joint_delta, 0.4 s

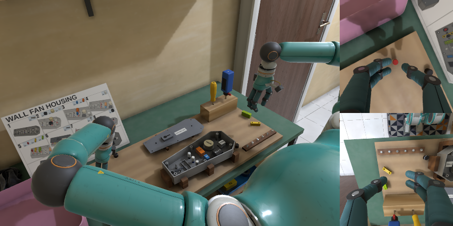R joints 123 96 -78 122 111 -93 -37, 415 -293 173, 0 1 -100, 0 100 1, 39, tips 0 -29 145, 12 28 147, -12 28 147. L joints 135 79 -120 97 -87 65 12, 580 367 67, 21 19 -96, 85 -52 8, 21, tips 0 20 146, 12 -18 147, -12 -18 146. Torso joints 381. Base. Camera -51 397 736, 70 -38 -60, -53 -85 -7

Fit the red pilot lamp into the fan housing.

R500500500500500500500501t500501500i500499500m500500500 L480494498499491484503501t500500500i500500500m500500500 B500500500
